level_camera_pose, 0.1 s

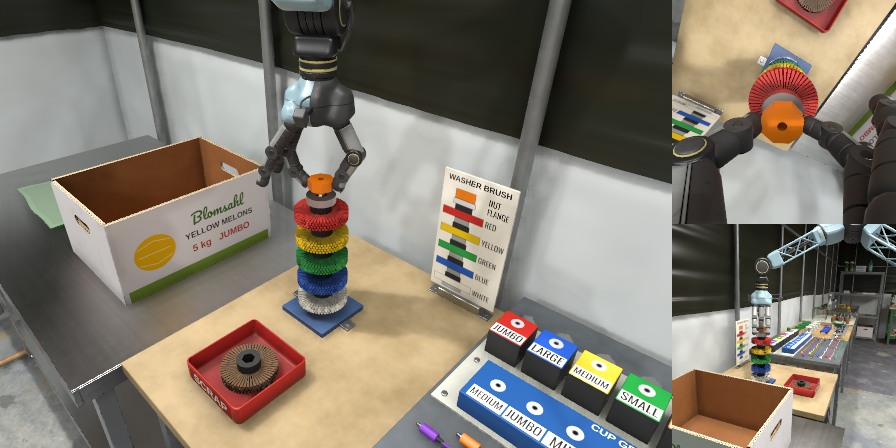R -26 363 765, 0 100 0, -95 0 31, 38, tips 0 -34 175, 30 98 176, 0 28 177, -30 98 176. Camera 664, 0 51 86, 100 0 0
R494591441500600500405500531038t500500500i500500500m500500500r500500500

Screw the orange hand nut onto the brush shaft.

R493591441500600500424500565023t500518495i500500499m500476492r500501499
